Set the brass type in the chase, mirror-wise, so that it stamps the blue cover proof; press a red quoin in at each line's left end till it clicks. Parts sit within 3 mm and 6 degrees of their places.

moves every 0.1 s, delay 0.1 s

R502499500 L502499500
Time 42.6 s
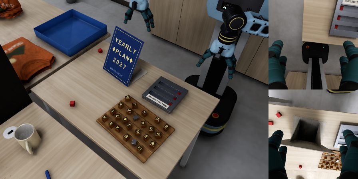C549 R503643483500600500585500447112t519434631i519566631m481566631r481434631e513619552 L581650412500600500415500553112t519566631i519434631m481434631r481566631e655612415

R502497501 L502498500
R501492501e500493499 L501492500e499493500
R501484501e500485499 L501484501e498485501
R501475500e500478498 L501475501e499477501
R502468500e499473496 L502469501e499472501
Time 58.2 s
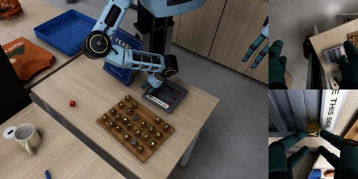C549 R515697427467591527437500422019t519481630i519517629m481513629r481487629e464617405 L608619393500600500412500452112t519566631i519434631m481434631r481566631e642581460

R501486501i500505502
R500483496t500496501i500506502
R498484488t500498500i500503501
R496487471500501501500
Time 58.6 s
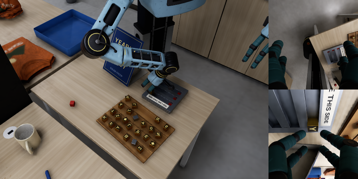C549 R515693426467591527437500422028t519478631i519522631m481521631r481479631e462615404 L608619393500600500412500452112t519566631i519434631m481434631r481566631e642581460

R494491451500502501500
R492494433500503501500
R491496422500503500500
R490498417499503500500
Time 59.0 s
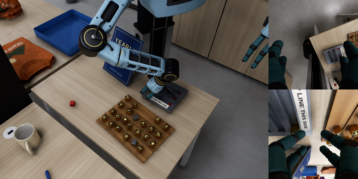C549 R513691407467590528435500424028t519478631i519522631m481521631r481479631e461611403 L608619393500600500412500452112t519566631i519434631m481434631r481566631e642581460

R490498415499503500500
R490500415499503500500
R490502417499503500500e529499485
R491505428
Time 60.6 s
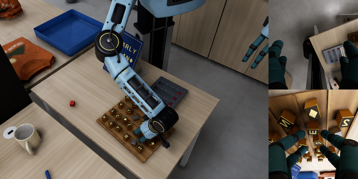C549 R507698364474590534421500439027t519478631i519522631m481521631r481479631e476613397 L608619393500600500412500452112t519566631i519434631m481434631r481566631e642581460

Ri500495500m500496500r500504500
Rt500504500i500495500m500496500r500504500
Rt500504500i500496500m500496500r500504500
Rt500504499i500492497m500493498r500507498
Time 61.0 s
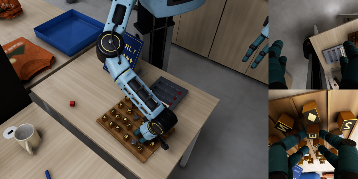C549 R508700365474591534420500440019t519482631i519517632m481517631r481484631e477614397 L608619393500600500412500452112t519566631i519434631m481434631r481566631e642581460

Rt500509496i500484493m500486494r500514494
Rt500514494i500477489m500481491r500519491
R500498501m500484492
R501491501t500514495i500477490m500488495r500511495
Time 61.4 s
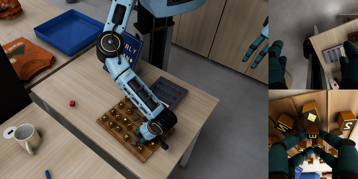C549 R507700365474591534420500440016t519483630i519516631m481506627r481495627e477614397 L608619393500600500412500452112t519566631i519434631m481434631r481566631e642581460

R501483503
R502478510499499500500
R504476520499498501500
R509480539498496502500
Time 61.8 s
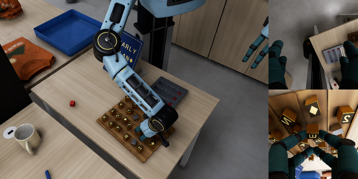C549 R508694367474591532421499439016t519483630i519515631m481506627r481494627e472611397 L608619393500600500412500452112t519566631i519434631m481434631r481566631e642581460

R513485557498494503500
R516492572497492504500
R518495579497491505500
R518498583497491505500
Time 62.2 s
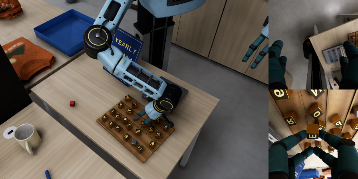C549 R513691387468591526426493433016t519483630i519515631m481506627r481494627e466610400 L608619393500600500412500452112t519566631i519434631m481434631r481566631e642581460

R518499583497491505500
R518501582497491504500
R517501578497491504500
R514502563498493503500
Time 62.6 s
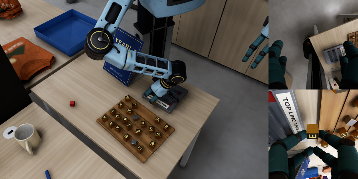C549 R518691413460590518434486426016t519483630i519515631m481506627r481494627e468615401 L608619393500600500412500452112t519566631i519434631m481434631r481566631e642581460

R510503545498495502500
R506503526
hold
hold
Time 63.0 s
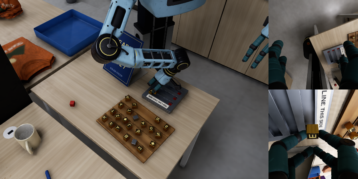C549 R521692424458590515438484423016t519483630i519515631m481506627r481494627e472619401 L608619393500600500412500452112t519566631i519434631m481434631r481566631e642581460

hold
hold
R499505502
R498511502
R498513502
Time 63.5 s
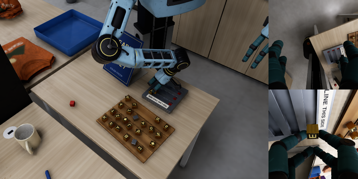C549 R520693424458590515438484423016t519483630i519515631m481506627r481494627e473619402 L608619393500600500412500452112t519566631i519434631m481434631r481566631e642581460

R498511502501500500500
R500507502501500499500
R501504502502500498500
R500502501505500495500
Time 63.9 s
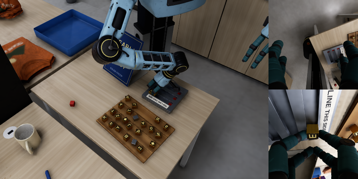C549 R520696424458589516438485423016t519483630i519515631m481506627r481494627e473620402 L608619393500600500412500452112t519566631i519434631m481434631r481566631e642581460

R499502499508500493500
R497503499509500492500
R496505499508500493500
hold
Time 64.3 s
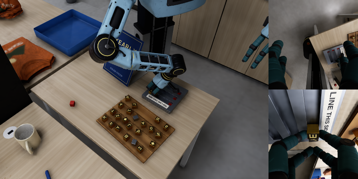C549 R520697424465591524437496422016t519484630i519516631m481506627r481494627e468618403 L608619393500600500412500452112t519566631i519434631m481434631r481566631e642581460

R497502502
hold
hold
hold
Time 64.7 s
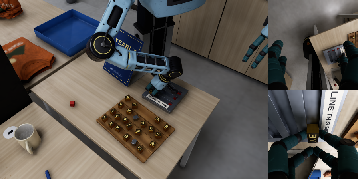C549 R519698424467591526437500422016t519483630i519516631m481506627r481494627e467618403 L608619393500600500412500452112t519566631i519434631m481434631r481566631e642581460

hold
R500499501500500500500
hold
hold
hold
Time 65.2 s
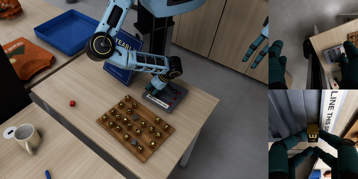C549 R519698424467591526437500422016t519483630i519516631m481506627r481494627e467618403 L608619393500600500412500452112t519566631i519434631m481434631r481566631e642581460

R500500501t500512496i500480491m500491495r500509495
Rt500505498i500491497m500496498r500504498
R499501502t500499500i500501500m500501500r500499500
Rt500497500i500503500m500503500r500497500
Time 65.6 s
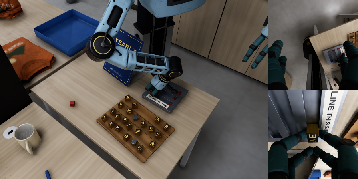C549 R519698424467591526437500422017t519482631i519516631m481506628r481494627e467618403 L608619393500600500412500452112t519566631i519434631m481434631r481566631e642581460

Rt500496500i500505500m500505500r500495500
hold
hold
Rt500498500i500504501
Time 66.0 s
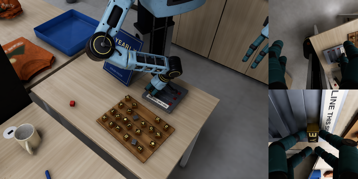C549 R519698424467591526437500422023t519479630i519518630m481511628r481489627e467618403 L608619393500600500412500452112t519566631i519434631m481434631r481566631e642581460

Ri500504501
Ri500505501
hold
Ri500505501
Ri500505501
R499497501t500503500i500505501
R499494501
R500489500t500502500i500504501m500501501r500499501
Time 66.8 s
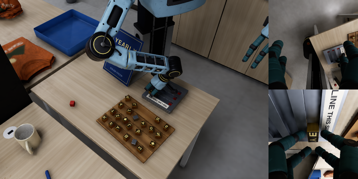C549 R519697424467591526437500422028t519479630i519524631m481511628r481489627e467618403 L608619393500600500412500452112t519566631i519434631m481434631r481566631e642581460

R500485501i500499500m500507502r500494502
R494484500501505500500t500499501m500508503r500492503
R486485499501510500500m500508503r500492503
R469488496500522501500t500499501m500506502r500494502
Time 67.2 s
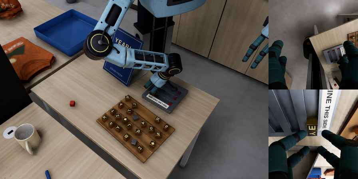C549 R517693424469591528434500425028t519479631i519523631m481518630r481482630e463615404 L608619393500600500412500452112t519566631i519434631m481434631r481566631e642581460

R452491494500534501500t500499500i500499500r500496501
R439496492500544501500
R434501490500547500500
R443506491500541500500m500501500r500499500
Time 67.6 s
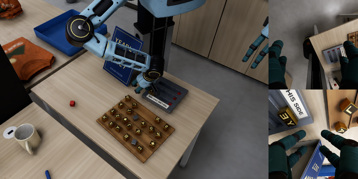C549 R500691422483591539409500459028t519478631i519522631m481521631r481479631e445601413 L608619393500600500412500452112t519566631i519434631m481434631r481566631e642581460

R458510493500530500500
R476509496500518501500
hold
R496502500
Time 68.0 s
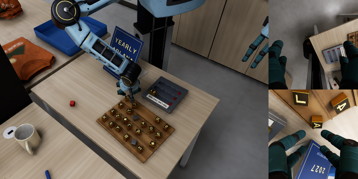C549 R489694420494590542401500485028t519478631i519522631m481522631r481478631e439594418 L608619393500600500412500452112t519566631i519434631m481434631r481566631e642581460

hold
hold
hold
hold
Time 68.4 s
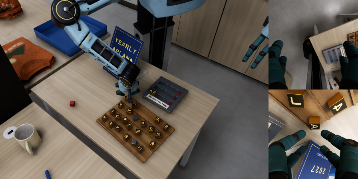C549 R489694420494590542401500486028t519478631i519522631m481522631r481478631e439594418 L608619393500600500412500452112t519566631i519434631m481434631r481566631e642581460

hold
hold
R501500502
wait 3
R499505499500501500500
R497511498500502500500
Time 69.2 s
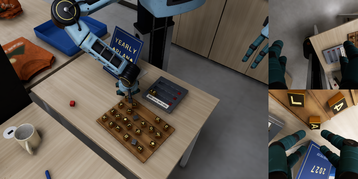C549 R489694420494590542401500486028t519478631i519522631m481522631r481478631e439594418 L608619393500600500412500452112t519566631i519434631m481434631r481566631e642581460

R497515498
R498514500t500505500i500494500m500495500r500505500
R500509501
Rt500505500i500494500m500495500
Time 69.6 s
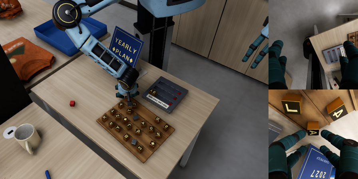C549 R488699419494590543401500488024t519480631i519520631m481520631r481480631e440597417 L608619393500600500412500452112t519566631i519434631m481434631r481566631e642581460

Rt500505500i500495500m500495500r500505500
Rt500503499i500494498m500496499r500504499
Rt500508496i500485494m500488495r500512495
R500498501t500513494i500477489m500482491r500518491
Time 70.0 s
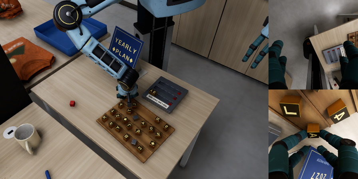C549 R489700419494590542401500488018t519483631i519518632m481515631r481485631e440597417 L608619393500600500412500452112t519566631i519434631m481434631r481566631e642581460

R500492501i500479490
R501484501500499500500t500514495i500478490r500511495
R507478502499496500500m500491496
R515477502499491501500
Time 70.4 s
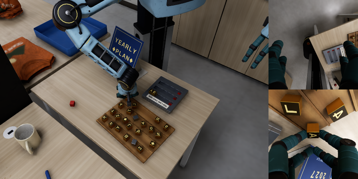C549 R489697419494590542401500487016t519484630i519516631m481506627r481494626e440595418 L608619393500600500412500452112t519566631i519434631m481434631r481566631e642581460

R530481503499482503500
R545486504499474505500
R556492505498467507500e546545465
R561495505496464507500e560548462
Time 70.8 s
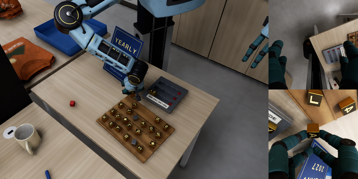C549 R498691420483590539406496467016t519484630i519516631m481506627r481494627e447603412 L608619393500600500412500452112t519566631i519434631m481434631r481566631e642581460

R562499505495463507500
R559500506495464506500
R548502505496471504500
R534502504496479503500
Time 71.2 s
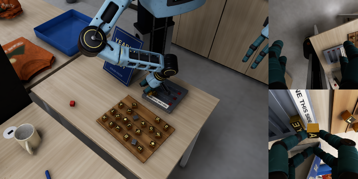C549 R518691421463590524427487432016t519484630i519516631m481506627r481494627e469617402 L608619393500600500412500452112t519566631i519434631m481434631r481566631e642581460

R519502503
hold
hold
hold
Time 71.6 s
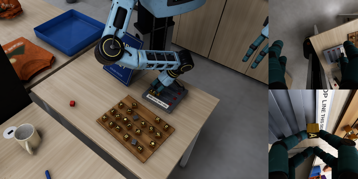C549 R524692421458589516438484424016t519484630i519516631m481506627r481494627e475619400 L608619393500600500412500452112t519566631i519434631m481434631r481566631e642581460

hold
hold
hold
R499500501
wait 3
R499505502500499500500
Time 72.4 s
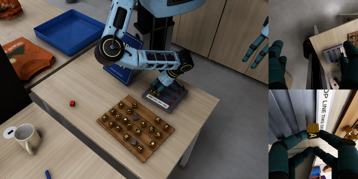C549 R524692421458589516437484424016t519484630i519516631m481506627r481494627e475619401 L608619393500600500412500452112t519566631i519434631m481434631r481566631e642581460

R498511503
R498513503
R499511502
R500507502501500499500
